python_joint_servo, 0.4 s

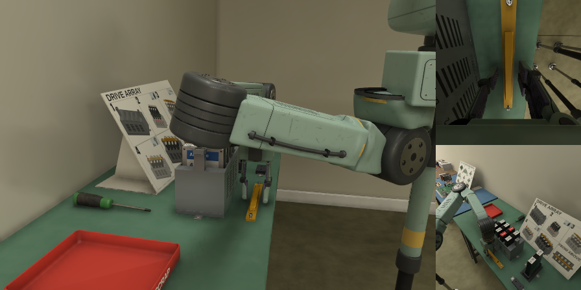R joints -39 104 82 140 75 84 -12, 478 -170 25, 0 -1 -100, -100 0 0, 40. Torso joints 607. Base. Camera 406 682 385, 19 -95 -27, -98 -20 1
arm.servo_j([-0.675, 1.817, 1.431, 2.450, 1.304, 1.462, -0.208])
arm.gripper.move(0.040)
torso.move(0.607)
base.move(0.000, 0.000, 0.000)

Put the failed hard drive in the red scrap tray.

arm.servo_j([-0.687, 1.849, 1.334, 2.424, 1.208, 1.506, -0.190])
